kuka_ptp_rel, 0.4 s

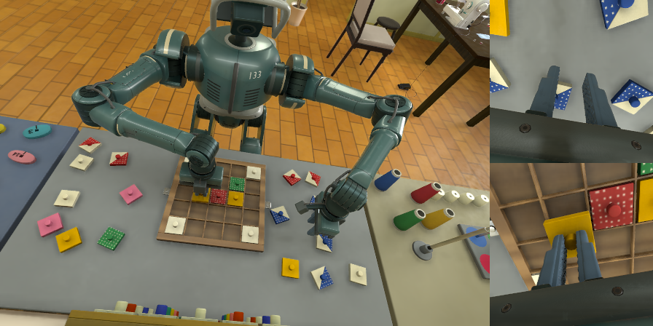R joints 95 23 -89 97 -85 93 -107, 442 -48 65, 0 -1 -100, -3 100 -1, 13. L joints 117 48 -122 89 -71 80 -63, 508 295 70, 0 0 -100, -99 12 -1, 28. Torso joints 256. Base. Camera 766 7 704, -58 9 -81, -7 98 16

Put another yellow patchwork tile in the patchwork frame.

R: PTP_REL {A1 -0.17, A2 -9.93, A3 -0.27, A4 -14.13, A5 -0.69, A6 0.07, A7 -3.18}
R: GRIP(0.0)
L: PTP_REL {A1 -1.91, A2 2.11, A3 0.68, A4 -8.54, A5 -0.69, A6 1.93, A7 -11.72}
